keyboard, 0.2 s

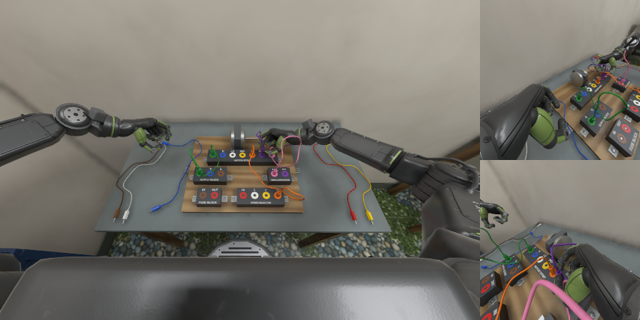R 86 507 384, -68 61 -40, -49 1 87, 1, tips 18 35 107, 22 57 108, 7 46 62, -10 44 55, -22 42 50. L -250 429 347, 53 81 -25, -42 0 -91, 12, tips 17 -28 107, 17 -66 108, 6 -44 74, -10 -40 66, -22 -39 60. Base. Head 0 56. Camera 583, 0 83 56, 100 0 0

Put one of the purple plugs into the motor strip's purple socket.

R> f3 x1
